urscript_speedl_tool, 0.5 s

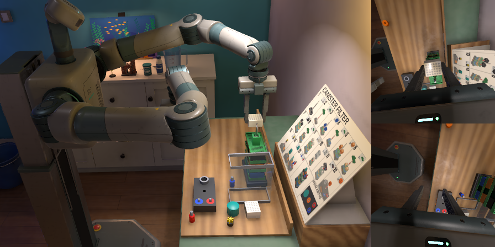R -54 730 1078, 0 100 0, 100 0 -2, 63. L 223 678 1123, -1 100 1, 100 1 -1, 52. Base. Camera 1720, -3 52 85, 100 5 0

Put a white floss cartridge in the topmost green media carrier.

speedl(in_tool([0.000, 0.000, 0.000, 0.00, 0.00, 0.00]), a=5) # right
rq_move(129) # right
speedl(in_tool([-0.002, 0.000, 0.014, 0.00, 0.00, 0.00]), a=5) # left
rq_move(154) # left
set_base([0.000, 0.000, 0.000])
